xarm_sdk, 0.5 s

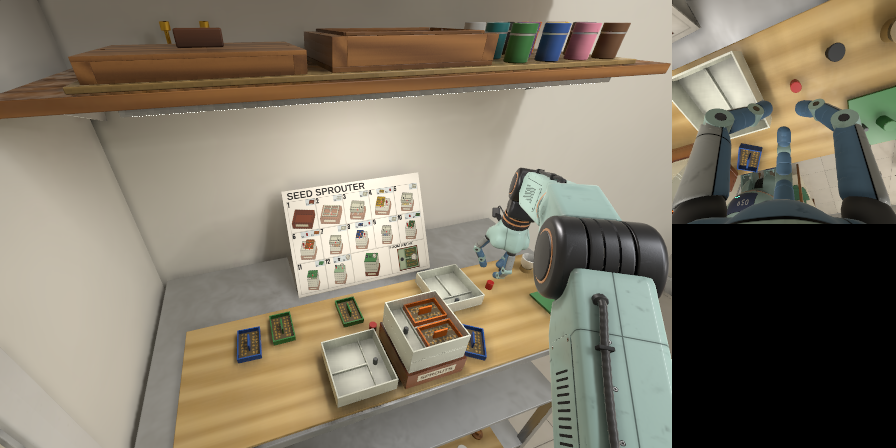R 537 -391 107, 9 -2 -100, -75 -66 -5, 31, tips 0 -24 147, 20 12 147, -21 12 147. Base. Head -16 34. Camera 60 185 662, 80 -23 -56, -28 -96 0
arm.set_servo_cartesian([536.8, -390.6, 106.6, -176.8, -4.5, -48.6])
arm.set_gripper_position(188)
arm.move_thumb(0.0, -23.8, 146.5)
arm.move_index(20.4, 11.8, 146.7)
arm.move_middle(-20.6, 11.8, 146.8)
base.move(0.0, 0.0, 0.0)
head.move(-16.0, 34.1)

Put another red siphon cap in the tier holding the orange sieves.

arm.set_servo_cartesian([546.5, -414.0, 98.0, -177.0, -5.5, -44.9])
arm.set_gripper_position(190)
arm.move_thumb(0.0, -23.4, 146.5)
arm.move_index(20.3, 11.5, 146.7)
arm.move_middle(-20.5, 11.9, 146.8)
base.move(0.0, 0.1, 0.0)
